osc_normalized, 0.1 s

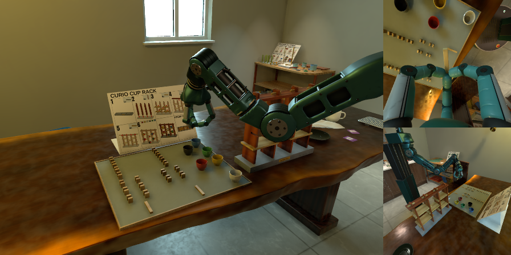R 605 33 260, -1 -7 -100, -79 61 -3, 3, tips 0 -13 137, 11 6 137, -4 2 134. Base. Camera 201 741 605, 47 -79 -39, -86 -52 2

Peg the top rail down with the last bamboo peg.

[0.001, -0.002, 0.022, 0.000, 0.000, 0.000, 1.00, 0.000, 0.000, 0.000, 0.000, 0.000, 0.000, 0.000, 0.000, 0.000, 0.000, 0.000, 0.000]
